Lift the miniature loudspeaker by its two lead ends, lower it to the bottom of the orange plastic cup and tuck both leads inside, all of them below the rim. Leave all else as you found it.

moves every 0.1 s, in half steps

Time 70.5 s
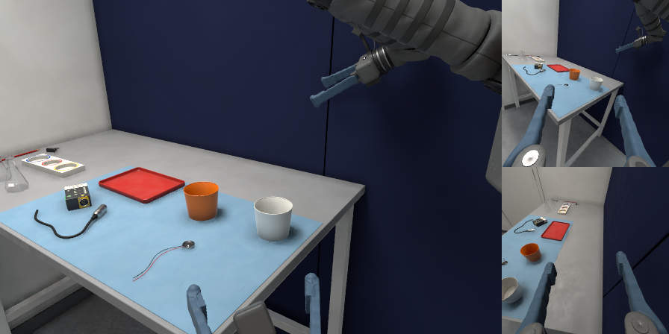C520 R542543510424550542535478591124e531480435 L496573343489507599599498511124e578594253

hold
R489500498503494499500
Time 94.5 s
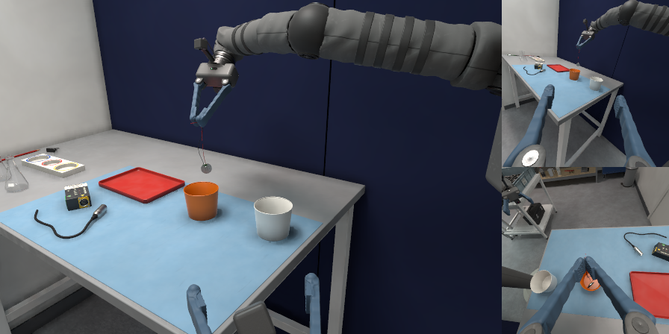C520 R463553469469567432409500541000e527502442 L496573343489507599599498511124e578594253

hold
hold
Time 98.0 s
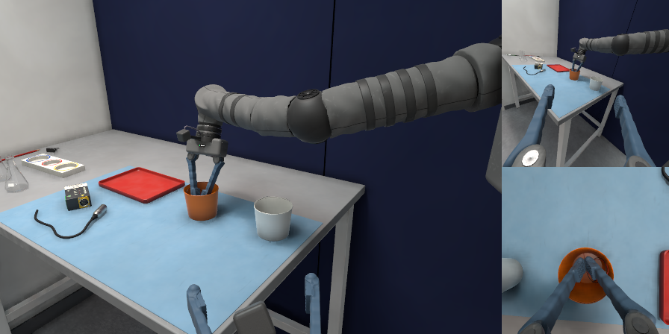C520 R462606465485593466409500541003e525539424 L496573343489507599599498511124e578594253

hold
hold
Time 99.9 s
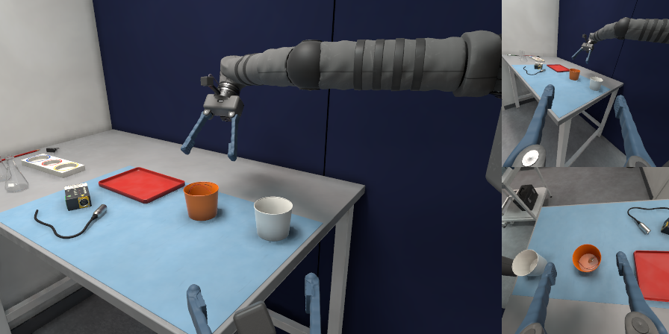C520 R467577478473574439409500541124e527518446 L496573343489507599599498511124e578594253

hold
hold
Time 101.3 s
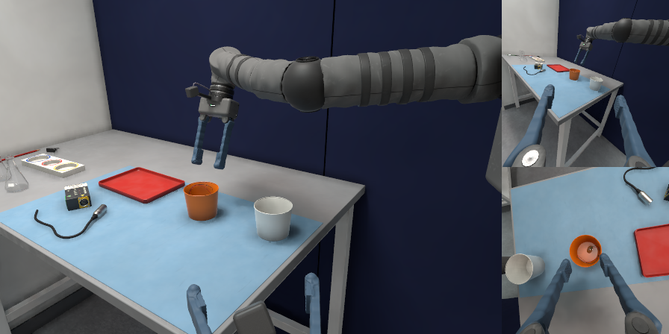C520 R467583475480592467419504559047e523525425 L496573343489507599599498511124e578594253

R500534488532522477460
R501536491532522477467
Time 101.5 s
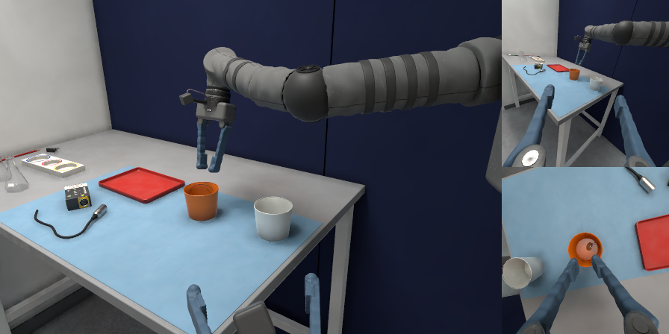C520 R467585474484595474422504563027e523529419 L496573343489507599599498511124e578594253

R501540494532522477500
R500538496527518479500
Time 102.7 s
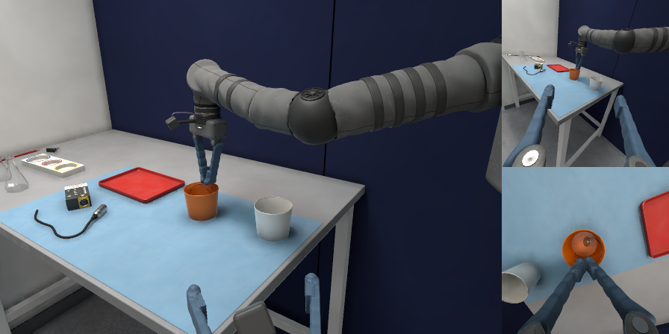C520 R467594473496600496432500573000e524537413 L496573343489507599599498511124e578594253

R500516500
R500514500
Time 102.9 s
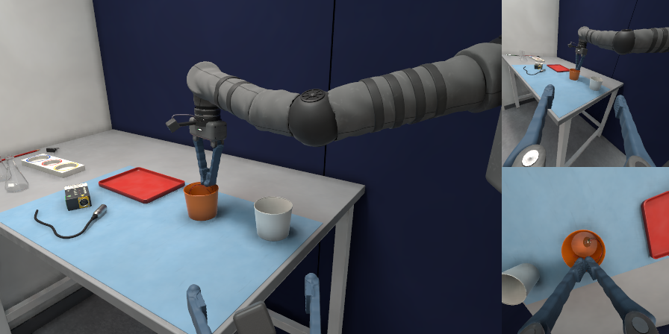C520 R467595473496600496432500573000e525538413 L496573343489507599599498511124e578594253

R500516500
R500516500
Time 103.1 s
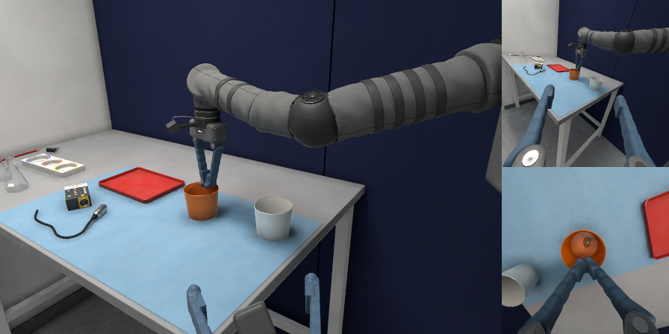C520 R467597473496600496432500573000e525538413 L496573343489507599599498511124e578594253

R500516500
R498516499
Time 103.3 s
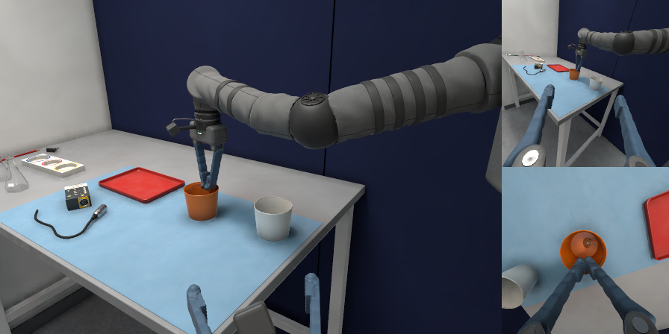C520 R467598473496600496432500573000e525539413 L496573343489507599599498511124e578594253

R498514499
R498514499
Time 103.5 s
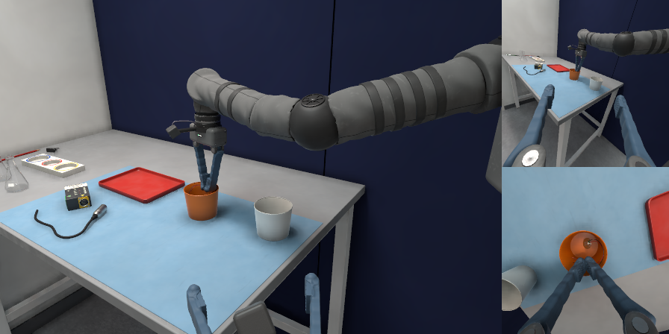C520 R467599473496600496432500573000e525540413 L496573343489507599599498511124e578594253

R498514499
R498516499
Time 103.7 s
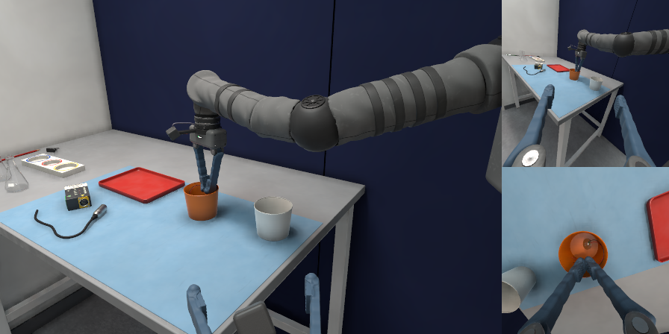C520 R467600473496600496432500573000e525540413 L496573343489507599599498511124e578594253

R498516499
R498516499
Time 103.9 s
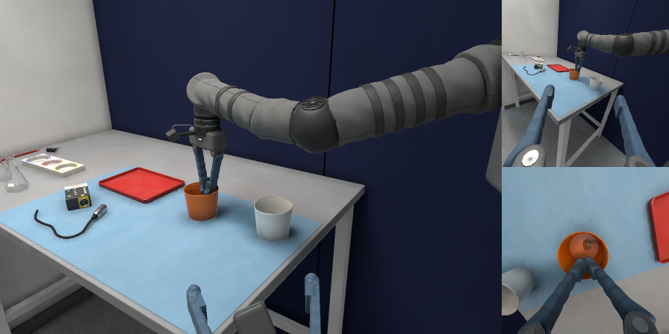C520 R467602472496600496432500573000e525541413 L496573343489507599599498511124e578594253

R498514499
R499514497
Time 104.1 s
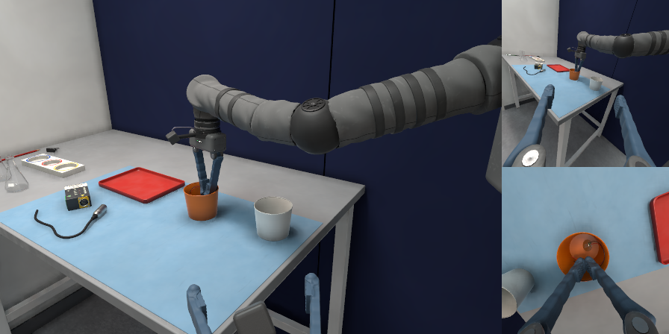C520 R467603472496600496432500573000e526542413 L496573343489507599599498511124e578594253

R499514497
R498516496
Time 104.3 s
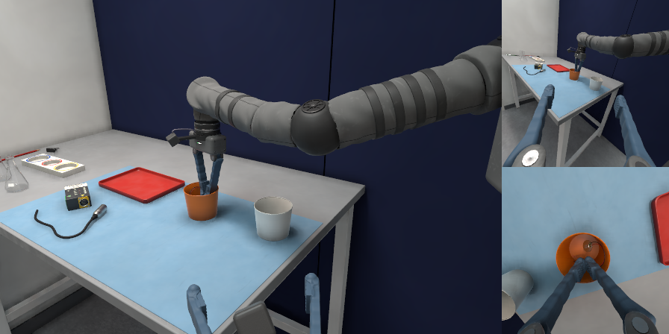C520 R467604472496600496432500573000e526542413 L496573343489507599599498511124e578594253

R497516498
R498516499
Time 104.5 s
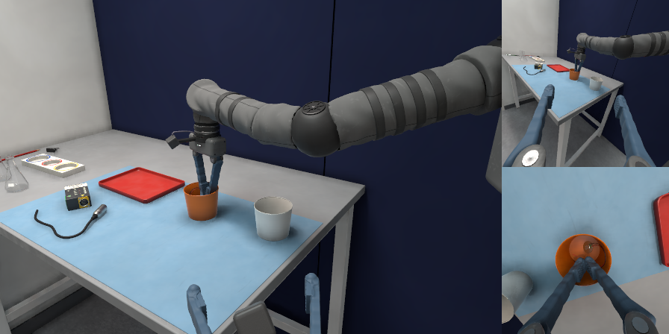C520 R467605472496600496432500573000e526543413 L496573343489507599599498511124e578594253

R498514499
R498514499
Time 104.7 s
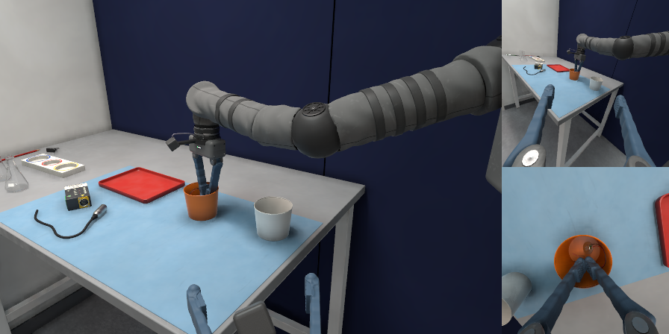C520 R466607472496600496432500573000e526543414 L496573343489507599599498511124e578594253

R498514499
R498516499
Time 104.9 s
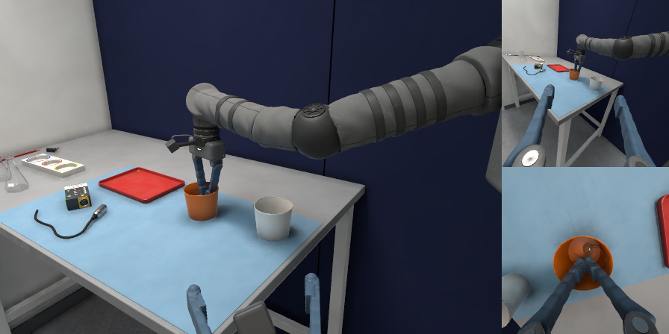C520 R466608472496600496432500573000e526544414 L496573343489507599599498511124e578594253

R498516499
R498512499
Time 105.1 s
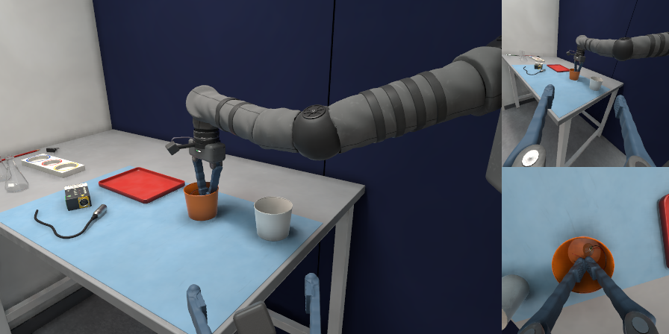C520 R466609472496600496432500573000e527545414 L496573343489507599599498511124e578594253

hold
hold
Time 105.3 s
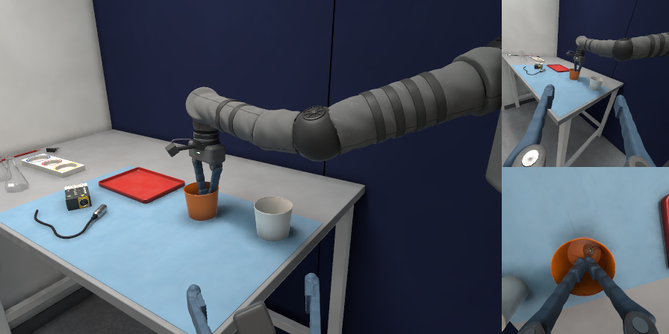C520 R466610472496600496432500573000e527545414 L496573343489507599599498511124e578594253

hold
R500490500
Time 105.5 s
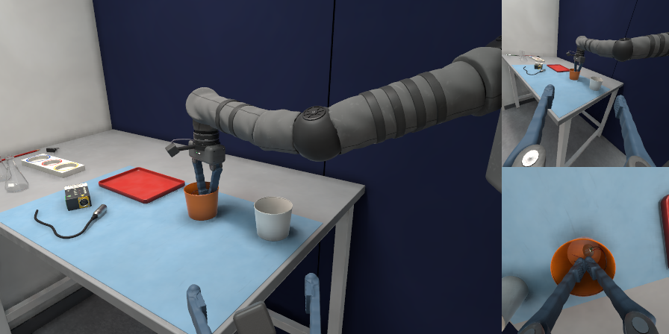C520 R466610472496600496432500573000e527545414 L496573343489507599599498511124e578594253

R500474500
R500450500
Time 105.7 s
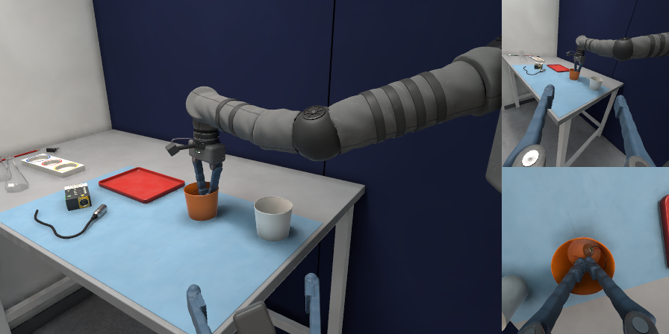C520 R466609472496600496432500573000e527544414 L496573343489507599599498511124e578594253

R500432500497500501500
R500428500489494510500
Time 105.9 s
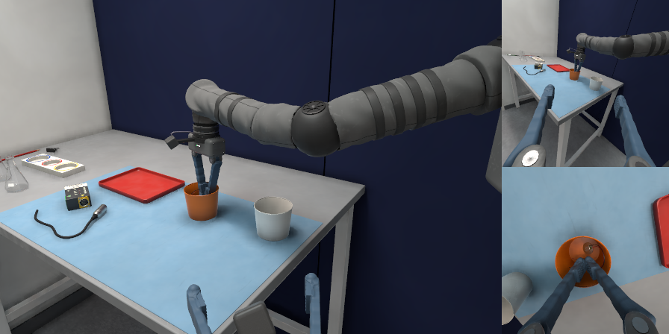C520 R466604472496600496432500573000e526542413 L496573343489507599599498511124e578594253

R500432500480490518523
R501440503471488525500
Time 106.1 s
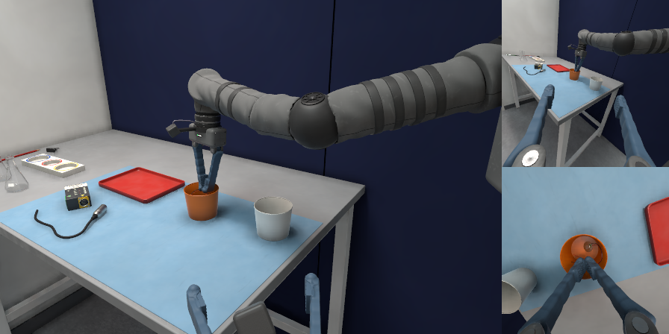C520 R466599472493600493431500572000e525538413 L496573343489507599599498511124e578594253

R503444507468486525540
R505446510467486527540
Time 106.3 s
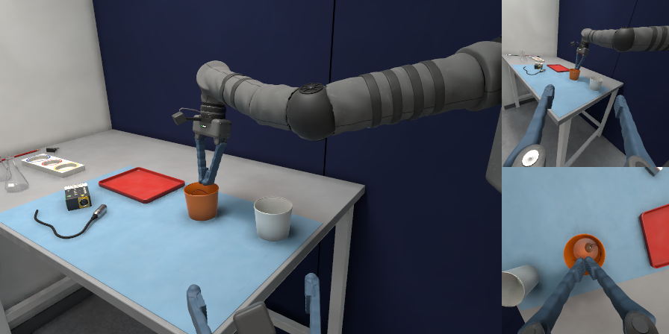C520 R466593472485597482428501569000e524534415 L496573343489507599599498511124e578594253

R509446512467484527540
R511448516467484527540
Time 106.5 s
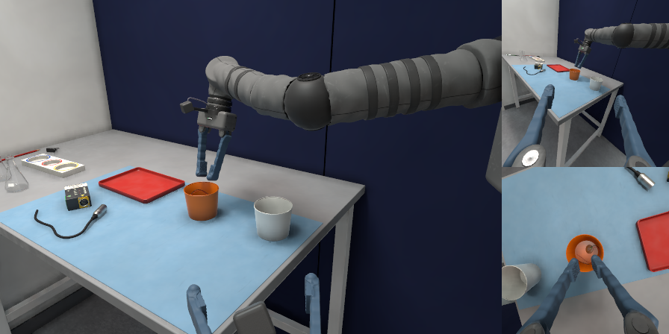C520 R467589473479594473425502566038e523530418 L496573343489507599599498511124e578594253

R512448519467484527540e499452567
R514450520466486526540
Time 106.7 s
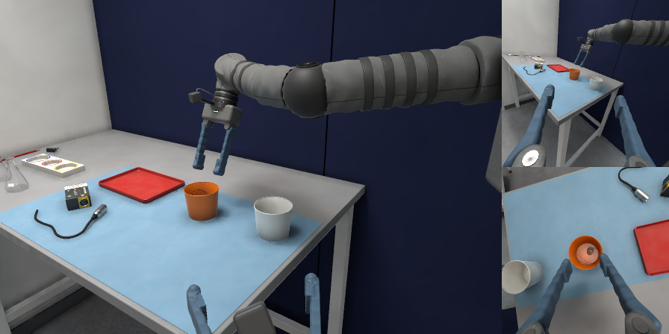C520 R467586474474590466422502563058e523526423 L496573343489507599599498511124e578594253

R515452521467486527540
R512456519471488525532
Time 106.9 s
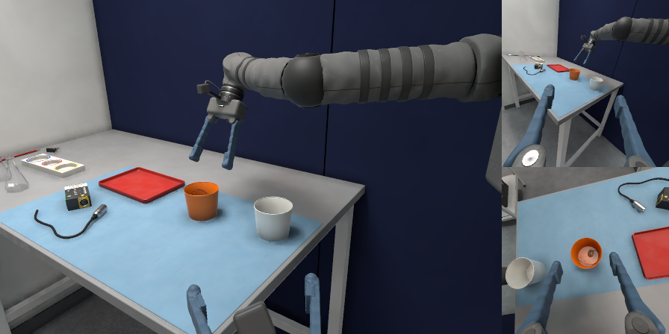C520 R469581476468583454419502559108e523522429 L496573343489507599599498511124e578594253

R511464516476490521500
R505476510
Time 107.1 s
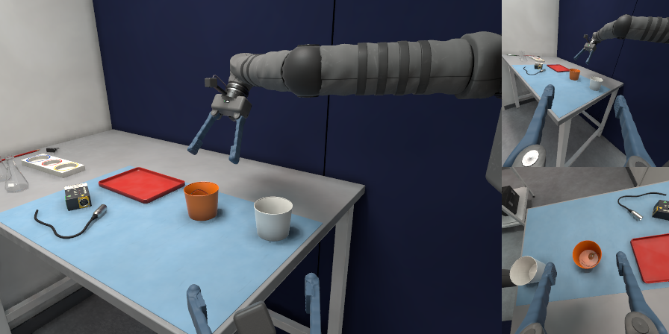C520 R470577477464577447417500556124e524519435 L496573343489507599599498511124e578594253

R504488505491496506500
hold
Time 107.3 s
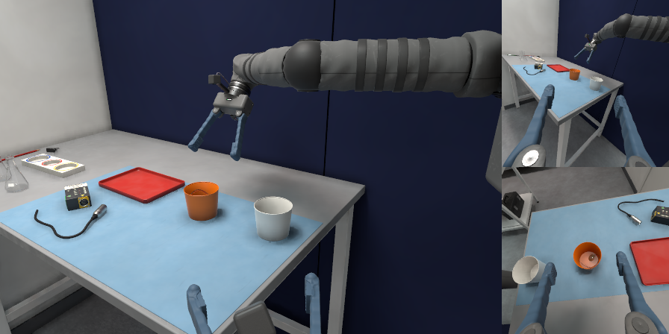C520 R470576478463575444417500555124e524517437 L496573343489507599599498511124e578594253

hold
hold
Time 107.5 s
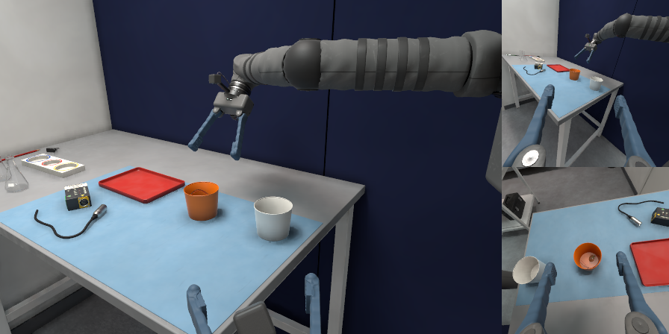C520 R470576478463574444416500555124e524517437 L496573343489507599599498511124e578594253

hold
hold
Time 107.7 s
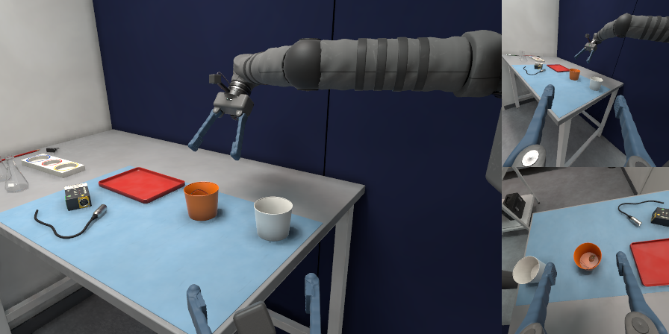C520 R470576478463574444416500555124e524517438 L496573343489507599599498511124e578594253

hold
hold
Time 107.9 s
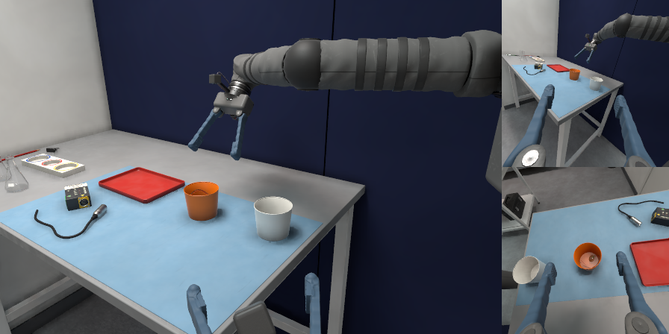C520 R470576478463574444416500555124e524517438 L496573343489507599599498511124e578594253

hold
hold
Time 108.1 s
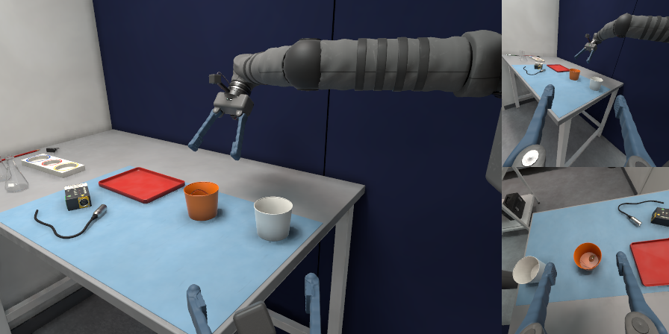C520 R470576478463574444416500555124e524517438 L496573343489507599599498511124e578594253

done
